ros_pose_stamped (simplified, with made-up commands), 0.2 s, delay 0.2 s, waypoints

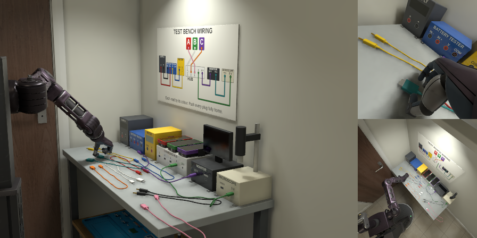R 529 -404 12, 22 15 -96, 54 -84 -1, 18, tips 14 18 90, 14 60 91, 5 36 62, -8 34 56, -18 33 50. Base. Camera -1281 -289 523, 95 -25 -19, -25 -97 0
pose: {position: {x: 0.5294, y: -0.4038, z: 0.0119}, orientation: {x: -0.951, y: -0.281, z: -0.127, w: 0.040}}
gripper: {position: 0.0181}
thumb: {thumb_x: 0.0136, thumb_y: 0.0177, thumb_z: 0.0898}
index: {index_x: 0.0140, index_y: 0.0605, index_z: 0.0911}
middle: {middle_x: 0.0051, middle_y: 0.0365, middle_z: 0.0621}
ring: {ring_x: -0.0083, ring_y: 0.0338, ring_z: 0.0558}
little: {little_x: -0.0181, little_y: 0.0332, little_z: 0.0500}
base: {forward: 0.0000, left: 0.0000, turn_left: 0.000}

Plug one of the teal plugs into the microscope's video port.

pose: {position: {x: 0.5312, y: -0.4022, z: -0.0048}, orientation: {x: -0.950, y: -0.285, z: -0.124, w: 0.037}}
gripper: {position: 0.0177}
thumb: {thumb_x: 0.0132, thumb_y: 0.0169, thumb_z: 0.0899}
index: {index_x: 0.0137, index_y: 0.0605, index_z: 0.0908}
middle: {middle_x: 0.0052, middle_y: 0.0365, middle_z: 0.0622}
ring: {ring_x: -0.0083, ring_y: 0.0338, ring_z: 0.0564}
little: {little_x: -0.0181, little_y: 0.0332, little_z: 0.0496}
base: {forward: 0.0001, left: 0.0000, turn_left: 0.000}
